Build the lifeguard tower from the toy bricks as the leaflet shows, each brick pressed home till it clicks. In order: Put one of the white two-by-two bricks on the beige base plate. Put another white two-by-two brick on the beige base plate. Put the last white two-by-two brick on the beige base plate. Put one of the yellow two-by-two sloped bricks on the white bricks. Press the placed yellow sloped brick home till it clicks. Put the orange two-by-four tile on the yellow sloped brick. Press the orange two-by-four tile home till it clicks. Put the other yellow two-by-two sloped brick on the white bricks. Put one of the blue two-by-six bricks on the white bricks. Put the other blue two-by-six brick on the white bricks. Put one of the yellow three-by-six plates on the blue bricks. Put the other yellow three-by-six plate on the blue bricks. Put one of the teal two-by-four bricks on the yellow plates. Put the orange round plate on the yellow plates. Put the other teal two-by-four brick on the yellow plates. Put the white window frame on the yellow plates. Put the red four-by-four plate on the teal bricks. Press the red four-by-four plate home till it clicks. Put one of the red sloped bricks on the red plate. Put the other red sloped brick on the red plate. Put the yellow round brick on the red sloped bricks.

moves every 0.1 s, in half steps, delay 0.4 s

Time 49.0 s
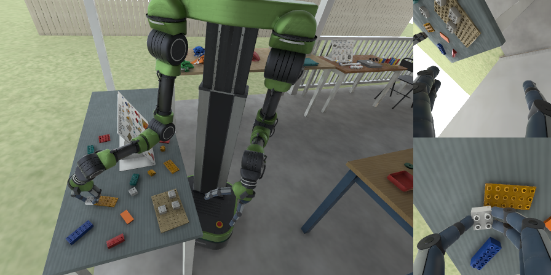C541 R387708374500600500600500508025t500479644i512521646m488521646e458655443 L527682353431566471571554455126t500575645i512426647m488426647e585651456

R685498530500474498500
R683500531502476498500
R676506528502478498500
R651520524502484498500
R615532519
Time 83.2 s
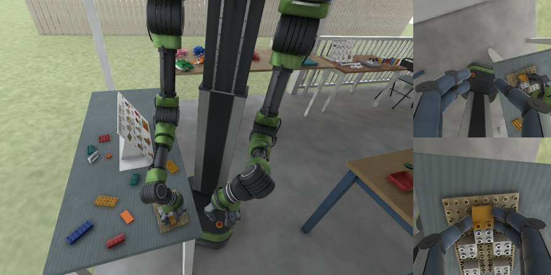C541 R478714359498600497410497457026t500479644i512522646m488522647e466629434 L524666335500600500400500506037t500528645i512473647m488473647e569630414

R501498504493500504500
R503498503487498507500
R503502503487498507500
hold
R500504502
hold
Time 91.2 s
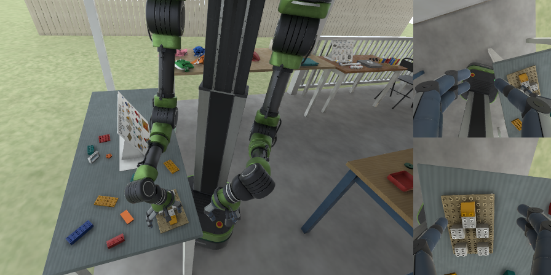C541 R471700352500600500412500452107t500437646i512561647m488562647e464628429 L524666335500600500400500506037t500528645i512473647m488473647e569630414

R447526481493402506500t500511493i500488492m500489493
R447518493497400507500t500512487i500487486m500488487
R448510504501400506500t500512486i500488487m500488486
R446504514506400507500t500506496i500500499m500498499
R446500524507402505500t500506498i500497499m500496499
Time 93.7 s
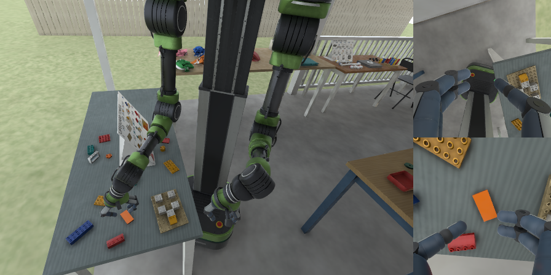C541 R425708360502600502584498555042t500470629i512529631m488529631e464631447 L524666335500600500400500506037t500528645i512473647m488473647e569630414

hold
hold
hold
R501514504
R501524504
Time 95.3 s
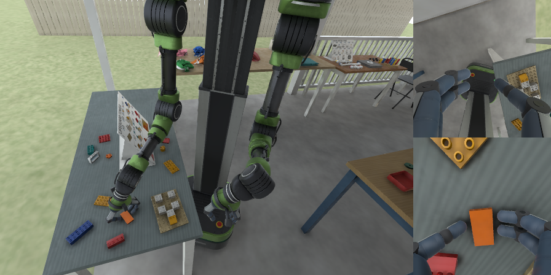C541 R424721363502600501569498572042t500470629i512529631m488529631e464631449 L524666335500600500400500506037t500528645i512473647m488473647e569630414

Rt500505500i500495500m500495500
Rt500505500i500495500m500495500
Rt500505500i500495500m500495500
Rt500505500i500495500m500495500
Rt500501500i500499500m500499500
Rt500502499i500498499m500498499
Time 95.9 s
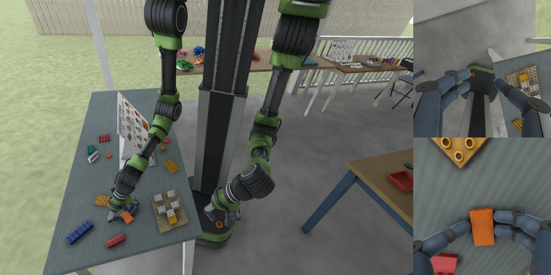C541 R424721363502600501569498572031t500475629i512524631m488523631e464631449 L524666335500600500400500506037t500528645i512473647m488473647e569630414

Rt500503498
Rt500504498i500497499m500497499
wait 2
R500502500
hold
R500500500
Rt500503499i500496498m500496498
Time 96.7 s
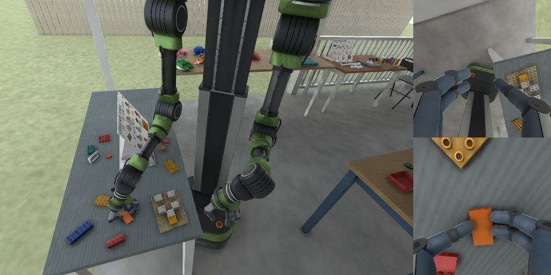C541 R424721363501600501569498572022t500481628i512520631m488520631e464631449 L524666335500600500400500506037t500528645i512473647m488473647e569630414

R500498502
Rt500505498i500496498m500496498
R500496502
R500494502
R500492502
R500486502
R506472499
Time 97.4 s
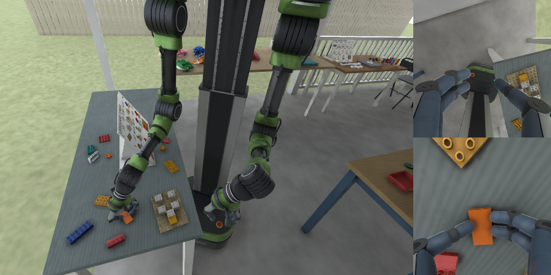C541 R424720363502600501569498572021t500481628i512519630m488519630e464631449 L524666335500600500400500506037t500528645i512473647m488473647e569630414

R514458497500504500500
R525456494500518500500
R535462492500536500500
R539476491500552500500
R539486489500566500500
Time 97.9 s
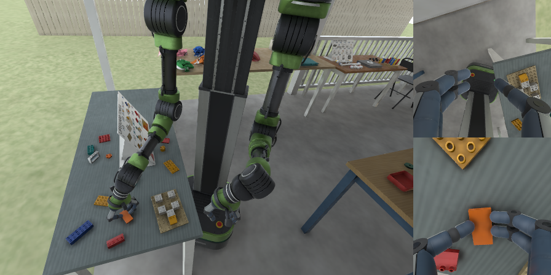C541 R424718363501600501569498572021t500481629i512519630m488519630e465631450 L524666335500600500400500506037t500528645i512473647m488473647e569630414

R539494489500576502500
R537496490500582502500
R537498490500586502500
R534498488500588500500
R533500491500590500500
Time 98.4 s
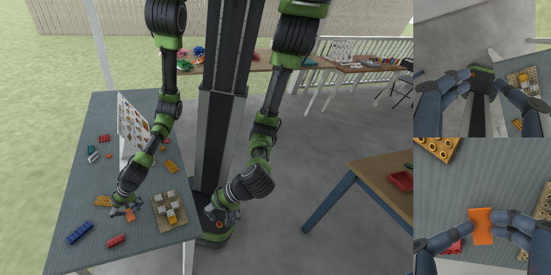C541 R431711361502600501584498554021t500481629i512519630m488519630e465631450 L524666335500600500400500506037t500528645i512473647m488473647e569630414

R533500491500590500500
R533500493500590500500
R533500493500590500500
R531500493502590500500
R529500493502590500500
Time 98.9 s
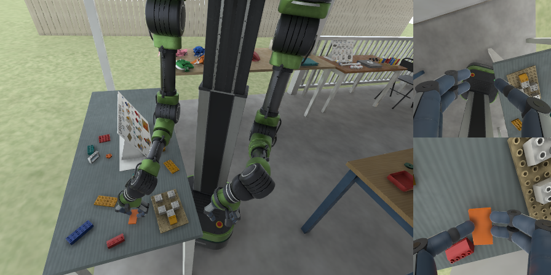C541 R437711359502600500600498500021t500481629i512519630m488519630e465630441 L524666335500600500400500506037t500528645i512473647m488473647e569630414

R529500491502588500500
R529500491500588500500
R529502485496588499500
R528504479493588497500
R528506471489588496500
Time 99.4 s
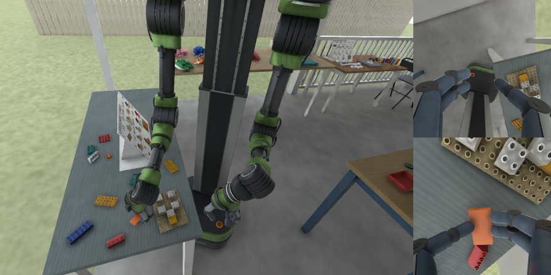C541 R444711358501600499582498443021t500481629i512519630m488519630e464628430 L524666335500600500400500506037t500528645i512473647m488473647e569630414

R526506470489588496500
R527504473489590496500
R526502480493590495500
R528502490497590495500
R531500499501588494500
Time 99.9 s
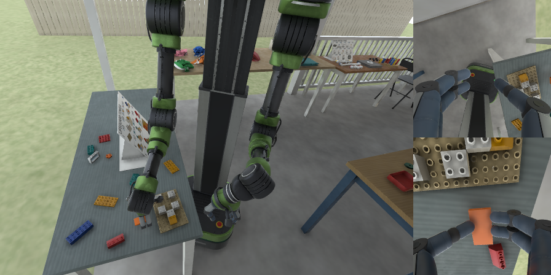C541 R449711354500600495536495407021t500481628i512519630m488519630e463625421 L524666335500600500400500506037t500528645i512473647m488473647e569630414

R533496509507588494500t500502500i500497500m500497500
R536494514511588493500m500497500
R538494516511588493500t500501503i500497502m500497502
R540498512509588494500t500502503i500497502m500497502
R540502503505584495500t500503502i500496501m500496501
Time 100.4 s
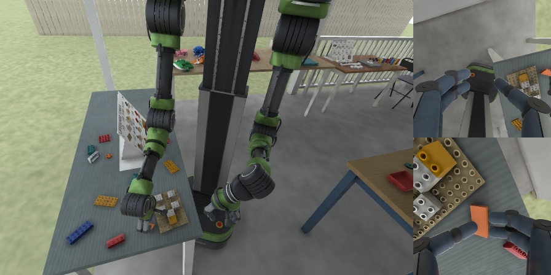C541 R455711350498600491477491403014t500485627i512516629m488516629e462624418 L524666335500600500400500506037t500528645i512473647m488473647e569630414

R529502500503562497500t500504500i500495500m500495500
Rt500505500i500495500m500495500
Rt500505500i500495500m500495500
R502502502t500501500i500499500m500499500
Rt500502499i500498499m500498499
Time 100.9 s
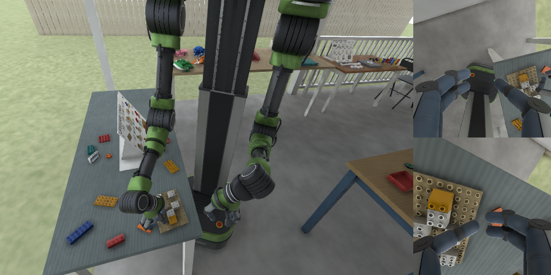C541 R462711352498600498427497432007t500488630i512512631m488512631e461625421 L524666335500600500400500506037t500528645i512473647m488473647e569630414

Rt500504497i500496498m500496498
R500500502t500503497i500497498m500497498
R500496502t500493500i500507500m500507500
R500490502t500483502i500515501m500515501
R500484502t500477502i500520501m500520501
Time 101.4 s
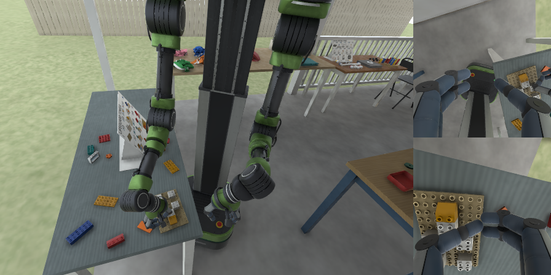C541 R464711351498600499417498444000t500493629i512506630m488506630e462626422 L524666335500600500400500506037t500528645i512473647m488473647e569630414

R500482502i500518501m500518501
hold
hold
R500498502
hold
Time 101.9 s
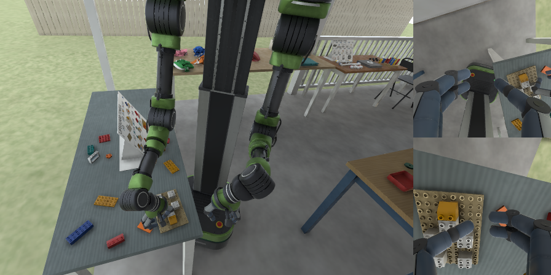C541 R464709352498600499417498444027t500476630i512521630m488520630e462626423 L524666335500600500400500506037t500528645i512473647m488473647e569630414

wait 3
R492500502500478500500
R483500498498454500500
R477506487493424504500
R475512473487404507500
R479514472485390507500
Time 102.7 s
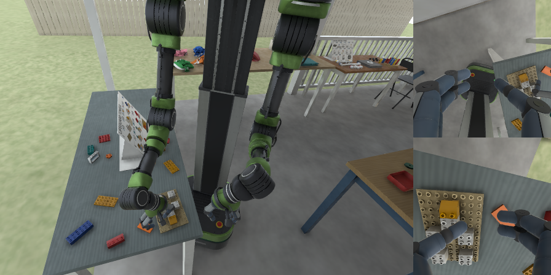C541 R464708352498600499417498444041t500470629i512529631m488529631e462626424 L524666335500600500400500506037t500528645i512473647m488473647e569630414

R483512477489384507500
R486508491495380507500
R487506505502380508500
R486502521510380506500
R487500534515380505500
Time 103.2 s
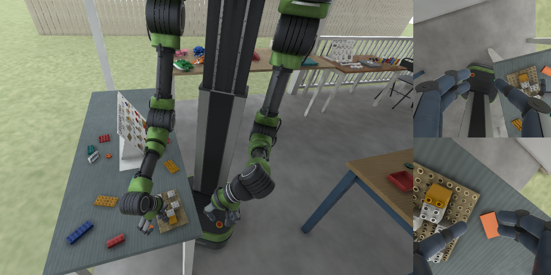C541 R460709348498600493452492413042t500470629i512529631m488529631e462624418 L524666335500600500400500506037t500528645i512473647m488473647e569630414

R488500529515380505500
R486502521512380506500
R487504513505378505500
R485506507503378503500
R485506505500378502500
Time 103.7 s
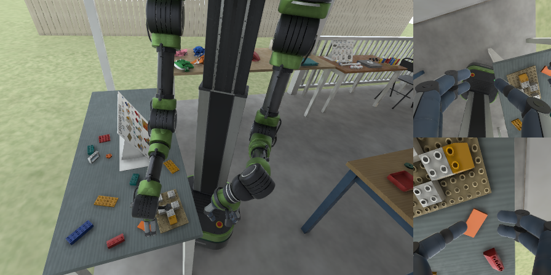C541 R457710349501600493529493405042t500470629i512529631m488529631e465624417 L524666335500600500400500506037t500528645i512473647m488473647e569630414

R486506503500378502500
R484506503500378502500
R484506503498378502500
R484508503498378502500
R484508503498380500500
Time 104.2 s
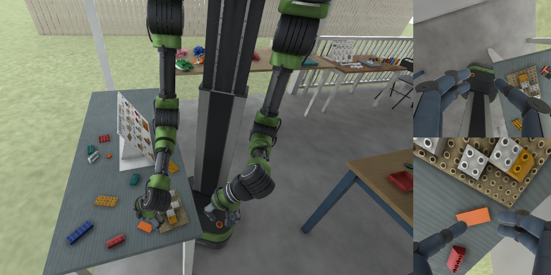C541 R455711351502600499590497456042t500470629i512529631m488529631e467627426 L524666335500600500400500506037t500528645i512473647m488473647e569630414

R484508502498382500500
R484508502498386500500
R482508502496394501500
R482510500496404501500
R482514500496424501500
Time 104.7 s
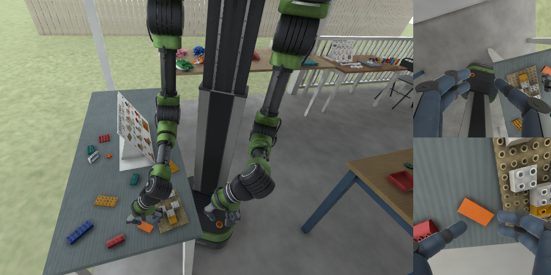C541 R452712352502600501593497536042t500470629i512529631m488529631e466630439 L524666335500600500400500506037t500528645i512473647m488473647e569630414

R484520500496446501500
R488518501498468500500
hold
hold
hold
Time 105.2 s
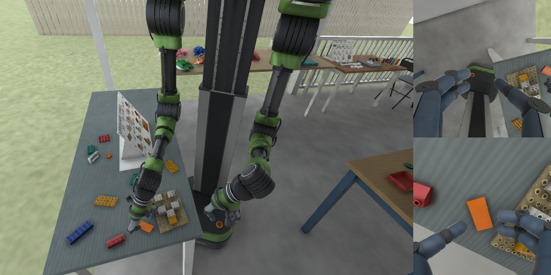C541 R449713352501600502549497587042t500470629i512529631m488529631e465631447 L524666335500600500400500506037t500528645i512473647m488473647e569630414

hold
hold
hold
hold
R501502504
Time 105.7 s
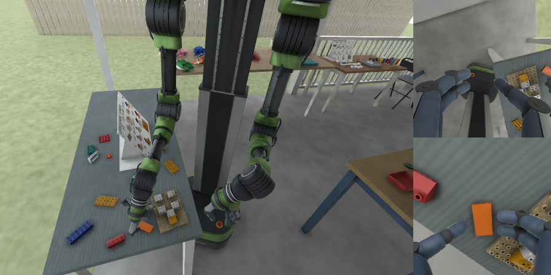C541 R447715351501600501536498593042t500470629i512529631m488529631e465631447 L524666335500600500400500506037t500528645i512473647m488473647e569630414

hold
hold
R500500502
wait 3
R498514502
R498526500500502502500
R498532500
R500530500
R500522502
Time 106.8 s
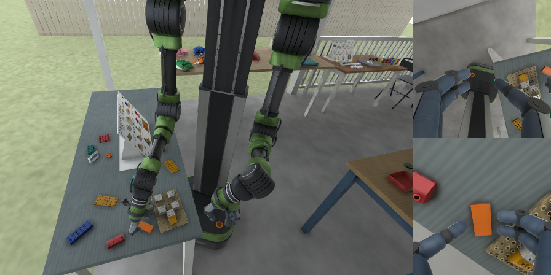C541 R447715352501600501536498593042t500470629i512529631m488529631e465631448 L524666335500600500400500506037t500528645i512473647m488473647e569630414

R500516502
hold
hold
hold
hold
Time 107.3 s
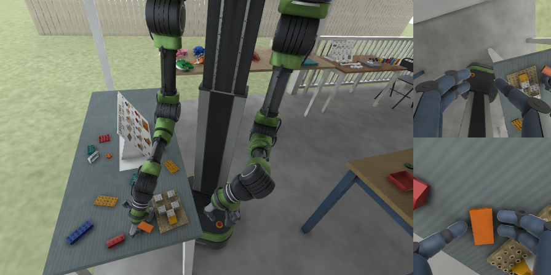C541 R447720352500600502537498593042t500470629i512529631m488529631e465631446 L524666335500600500400500506037t500528645i512473647m488473647e569630414

Rt500505500i500495500m500495500
hold
Rt500505500i500495500m500495500
Rt500505500i500495500m500495500
Rt500505500i500495500m500495500
Rt500505500i500495500m500495500
Rt500501500i500499500m500499500
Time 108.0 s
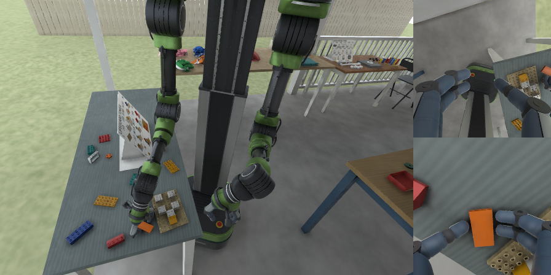C541 R447721352500600502537498593035t500474629i512526631m488525631e465631445 L524666335500600500400500506037t500528645i512473647m488473647e569630414

Rt500502499i500498499m500498499
Rt500503498i500498498m500498498
Rt500504498i500496498m500496498
Ri500497499
hold
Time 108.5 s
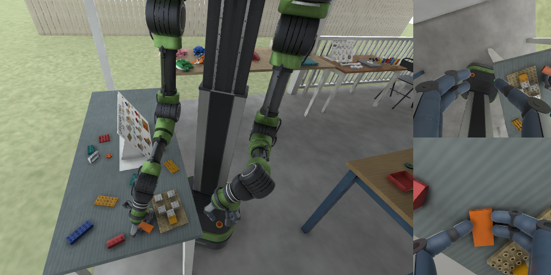C541 R447721352500600502537498593025t500479630i512521631m488521631e465631445 L524666335500600500400500506037t500528645i512473647m488473647e569630414

R500502500
R500500500
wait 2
R500500502
R500500502t500503499i500497499m500497499
R500498500i500496499m500496499
R500496500t500504499
R500492500t500505498
R500490502
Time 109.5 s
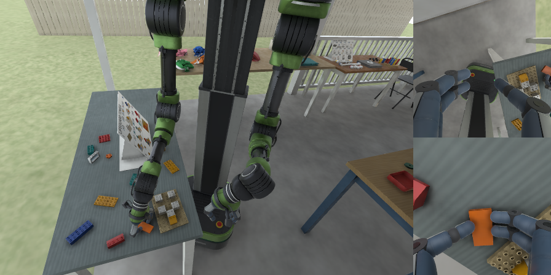C541 R447721352500600502537498593022t500481628i512520630m488520630e465631445 L524666335500600500400500506037t500528645i512473647m488473647e569630414

R502480502
R504464501
R510454500500508500500
R515458501500524500500
R517470502500542500500
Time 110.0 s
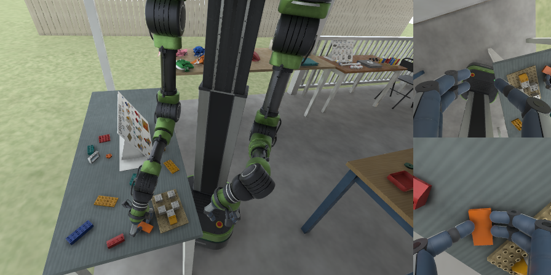C541 R447719352500600502537498593021t500481629i512519630m488519630e465631446 L524666335500600500400500506037t500528645i512473647m488473647e569630414

R516482500500556500500
R516490498500566500500
R516494498500572500500
R516498500500578500500
R516498500498582500500
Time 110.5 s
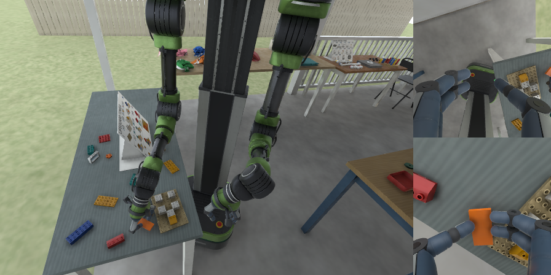C541 R449712352500600502546498589021t500481629i512519630m488519630e465631448 L524666335500600500400500506037t500528645i512473647m488473647e569630414

R514500499498586500500
R514500499500588502500
R514500499500588502500
R514500499500588502500
R514500499500588500500
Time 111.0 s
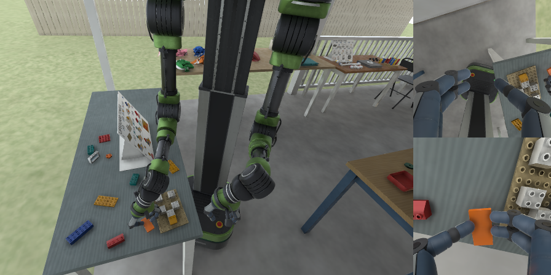C541 R452711352502600501581498558021t500481629i512519630m488519630e466630444 L524666335500600500400500506037t500528645i512473647m488473647e569630414

R515500501500588500500
R513500501500588500500
R513500501502588500500
R512500499502588500500
R513500501502588500500
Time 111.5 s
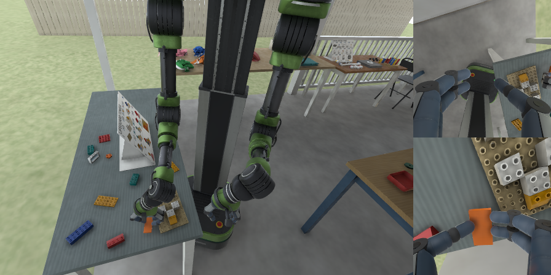C541 R454711351501600500600499503021t500481629i512519630m488519630e467629434 L524666335500600500400500506037t500528645i512473647m488473647e569630414

R513500501500588500500
R513500501500588500500
R514500497498588498500
R512502491495588497500i500496498m500496498
R513504485493586497500t500502500i500497499m500497499
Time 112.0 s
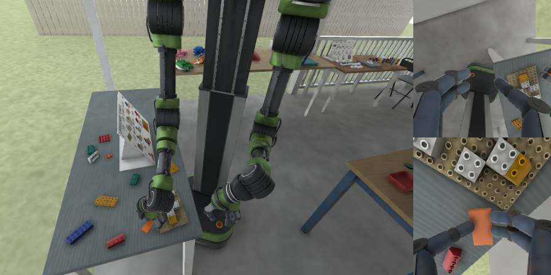C541 R457711351501600499584498446021t500481628i512519630m488519630e467626423 L524666335500600500400500506037t500528645i512473647m488473647e569630414

R513506483491586498500t500500503i500498501m500499501
R511504485493586497500t500501503i500497502m500497502
R510504492495588497500t500502502i500497501
R512500497497588497500t500504501i500496501m500496501
R509500502499566496500t500505500i500495500m500495500
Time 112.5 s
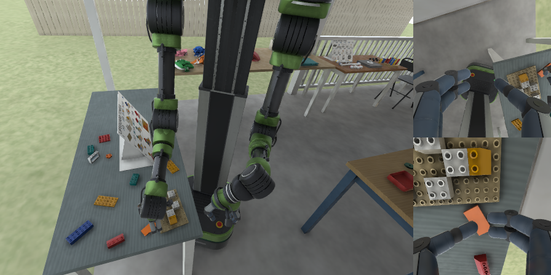C541 R460711350501600496540496408012t500486626i512515629m488515629e466623416 L524666335500600500400500506037t500528645i512473647m488473647e569630414

Rt500505500i500495500m500495500
R502500502500516498500t500505500i500495500m500495500
Rt500502500i500498500m500498500
Rt500502499i500498499m500498499
Rt500504497i500497498m500496498
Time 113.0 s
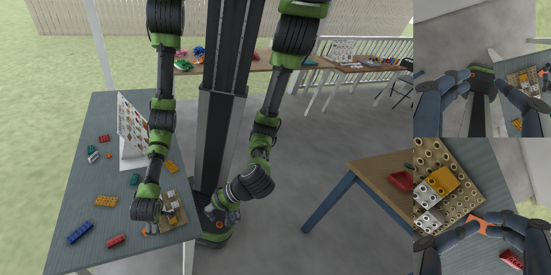C541 R462711348498600493484493402004t500489630i512510631m488511631e464622414 L524666335500600500400500506037t500528645i512473647m488473647e569630414

Rt500505497i500496498
R500498502t500501498i500500499m500500499
R500494502t500489501i500511501m500511501
R500490502t500478502i500518501m500517501
R500484502t500478502i500520501m500520501
R501484504t500484500i500515500m500516500
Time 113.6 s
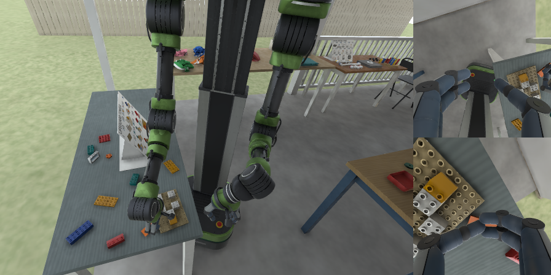C541 R462711348499600493477493403000t500496628i512505629m488505630e464622414 L524666335500600500400500506037t500528645i512473647m488473647e569630414

Rt500493500i500509500
Rt500497500
hold
hold
R498500500500504500500
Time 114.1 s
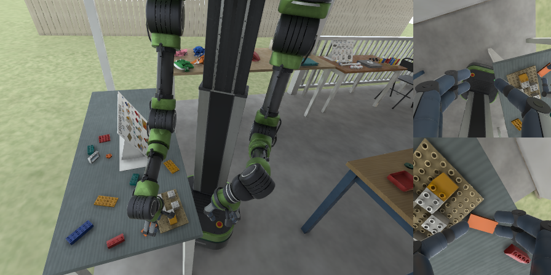C541 R462709348499600493477493403038t500472629i512526630m488526631e464623415 L524666335500600500400500506037t500528645i512473647m488473647e569630414

R492502494496518501500
R487502489494538499500
R484506493498570498500
R482506504503596497500
R481510508507616496500
R481510508507624494500
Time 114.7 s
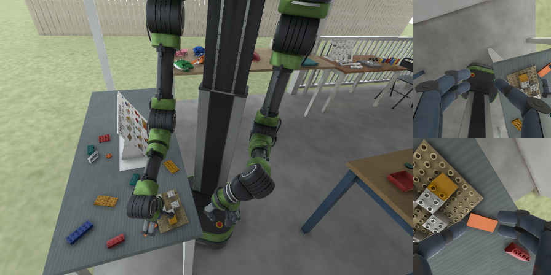C541 R462708347498600492473492404042t500470629i512529630m488529630e464623416 L524666335500600500400500506037t500528645i512473647m488473647e569630414

R482512504505628495500
R482512504503628495500
R484512503501628496500
R484510502499628496500
R482512502499628496500
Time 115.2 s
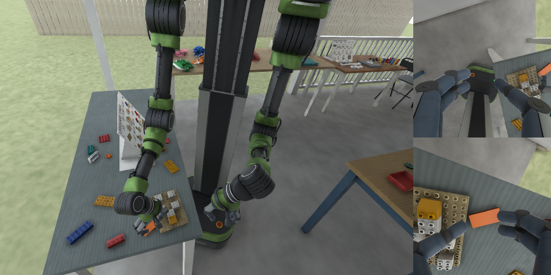C541 R458710347495600496419494442042t500470629i512529630m488529630e460624418 L524666335500600500400500506037t500528645i512473647m488473647e569630414

R482514502497626497500
R482520502497608497500
R484526502497584497500
R488522501498552498500
hold
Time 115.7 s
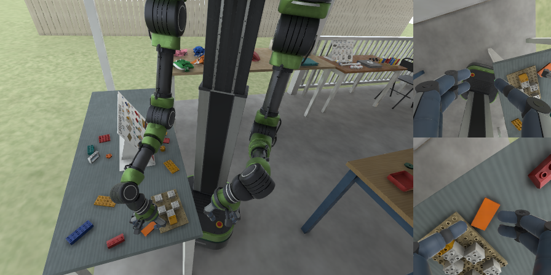C541 R455712347497600501403497523042t500470629i512529630m488529630e460627428 L524666335500600500400500506037t500528645i512473647m488473647e569630414

hold
hold
hold
hold
R500512502
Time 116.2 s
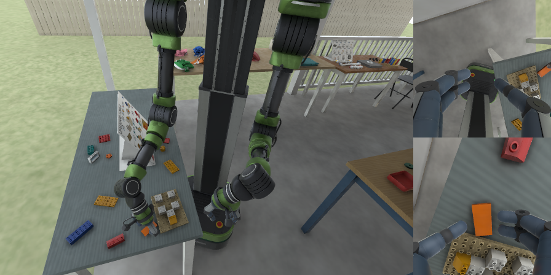C541 R452715347499600502423498564042t500470629i512529630m488529630e461629435 L524666335500600500400500506037t500528645i512473647m488473647e569630414

R501524504
R501530504
R500528502498500500500
R500522500
R500516500
hold
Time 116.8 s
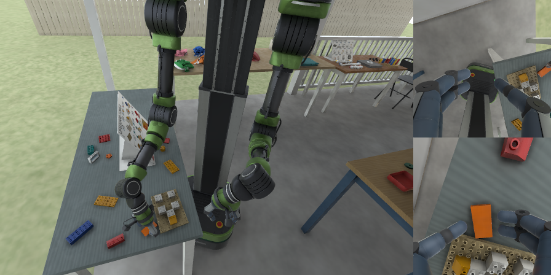C541 R452717347499600501424498565042t500470629i512529630m488529630e461629435 L524666335500600500400500506037t500528645i512473647m488473647e569630414

hold
hold
hold
Rt500505500i500495500m500495500
hold
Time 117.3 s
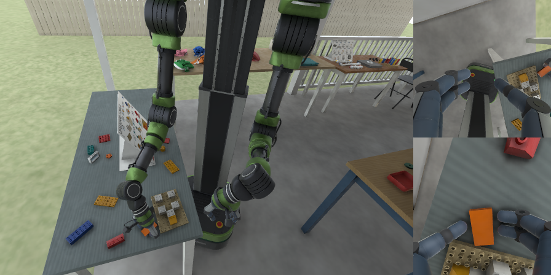C541 R452721347499600501424499565042t500470629i512529630m488529630e460629434 L524666335500600500400500506037t500528645i512473647m488473647e569630414

Rt500505500i500495500m500495500
Rt500505500i500495500m500495500
Rt500505500i500495500m500495500
Rt500505500i500495500m500495500
Rt500505500i500495500m500495500
Rt500501500i500499500m500499500
Rt500503498i500498499m500499499
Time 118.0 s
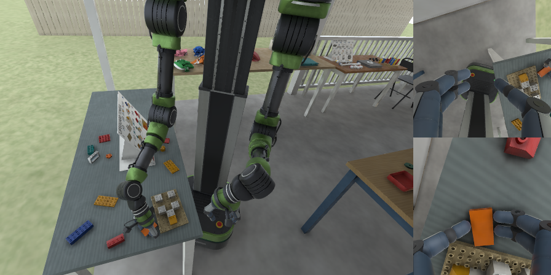C541 R452721347499600501424499565030t500476629i512523630m488524630e460629434 L524666335500600500400500506037t500528645i512473647m488473647e569630414

Rm500498499
Rt500504498i500497499m500497499
hold
R500500502
hold
Rm500497499
R502500502t500503499i500496499
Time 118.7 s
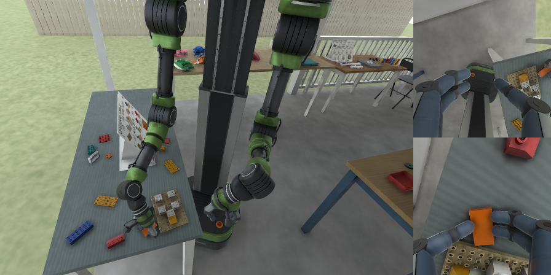C541 R452721347499600501424499565022t500481628i512520631m488520631e460629434 L524666335500600500400500506037t500528645i512473647m488473647e569630414

hold
R502498502t500505498i500496498m500496498
R500496500
R500494500
R500492500
